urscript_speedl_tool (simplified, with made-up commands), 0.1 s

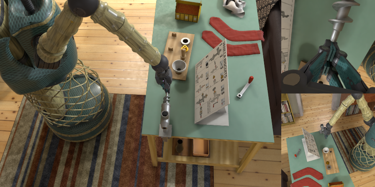R 26 1374 834, 15 99 -3, -98 16 10, 0. Base. Camera 1489, -8 86 51, 100 9 0

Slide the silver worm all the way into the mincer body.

speedl(in_tool([0.017, -0.001, -0.015, 0.00, 0.00, 0.00]), a=5)
rq_move(255)
set_base([0.000, 0.000, 0.00])
